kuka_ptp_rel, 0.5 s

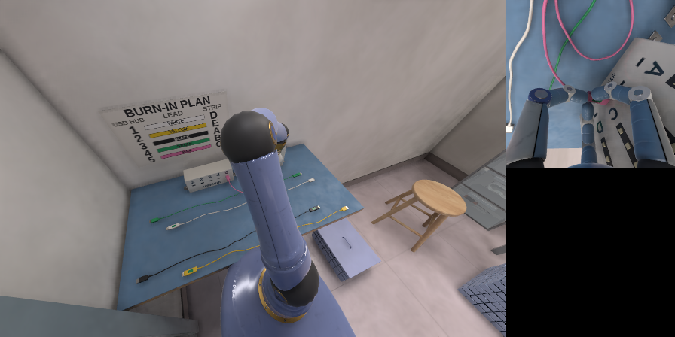R joints -22 28 -53 113 41 44 -52, 500 -149 827, 23 -2 -97, 97 -2 23, 11, tips 0 -13 132, 14 2 133, -14 3 133. Torso joints 395. Base. Camera 13 121 1419, 64 -25 -73, -37 -93 0

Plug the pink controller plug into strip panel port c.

PTP_REL {A1 -1.05, A2 -2.07, A3 -0.98, A4 2.24, A5 -1.18, A6 -0.83, A7 -0.10}
GRIP(19.2)
SET_thumb({thumb_x 0.0, thumb_y -15.0, thumb_z 4.7})
SET_index({index_x 16.3, index_y 7.7, index_z 6.6})
SET_middle({middle_x -16.6, middle_y 8.1, middle_z 6.8})
